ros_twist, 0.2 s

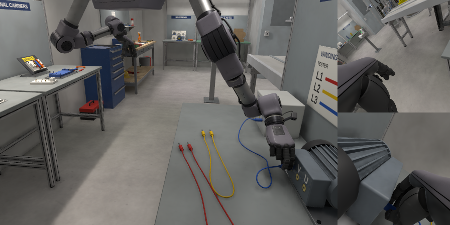R 2 -670 918, -11 -18 -98, -87 -46 18, 11, tips 15 32 125, 21 58 126, 5 58 125, -12 43 56, -28 40 51. L 347 330 1164, 0 0 -100, -100 0 0, 96, tips 15 12 123, 26 -105 124, 5 -106 125, -16 -106 122, -40 -102 103. Base. Camera -815 -721 1371, 79 51 -35, 54 -84 1

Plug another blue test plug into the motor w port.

right_twist: {linear: {x: 0.000, y: 0.000, z: 0.000}, angular: {x: 0.00, y: 0.00, z: 0.00}}
right_gripper: {position: 0.011}
right_thumb: {thumb_x: 0.005, thumb_y: -0.006, thumb_z: 0.000}
right_index: {index_x: 0.000, index_y: 0.010, index_z: 0.000}
right_middle: {middle_x: 0.000, middle_y: 0.010, middle_z: 0.000}
right_ring: {ring_x: 0.000, ring_y: 0.000, ring_z: 0.000}
right_little: {little_x: 0.000, little_y: 0.000, little_z: 0.000}
left_twist: {linear: {x: 0.000, y: 0.000, z: 0.000}, angular: {x: 0.00, y: 0.00, z: 0.00}}
left_gripper: {position: 0.096}
left_thumb: {thumb_x: 0.000, thumb_y: 0.000, thumb_z: 0.000}
left_index: {index_x: 0.000, index_y: 0.000, index_z: 0.000}
left_middle: {middle_x: 0.000, middle_y: 0.000, middle_z: 0.000}
left_ring: {ring_x: 0.000, ring_y: 0.000, ring_z: 0.000}
left_little: {little_x: 0.000, little_y: 0.000, little_z: 0.000}
cmd_vel: {linear: {x: -0.001, y: 0.001}, angular: {z: 0.00}}
